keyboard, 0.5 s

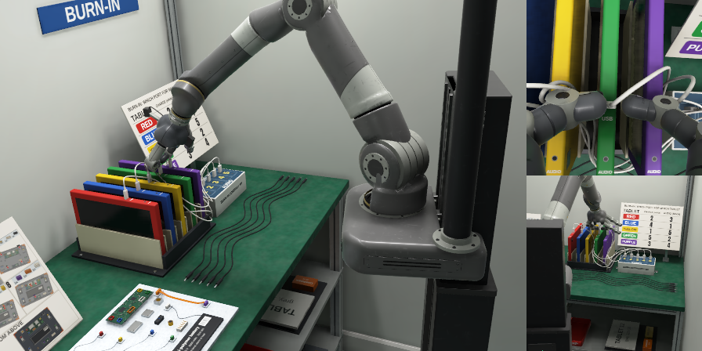R -343 617 1481, -47 84 27, 41 -6 91, 13, tips 0 -19 158, 30 125 157, 0 17 160, -30 125 157. Base. Camera 854, -2 41 91, 100 6 0

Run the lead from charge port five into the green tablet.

> r1 k2 l3 thumb 0 0 -1
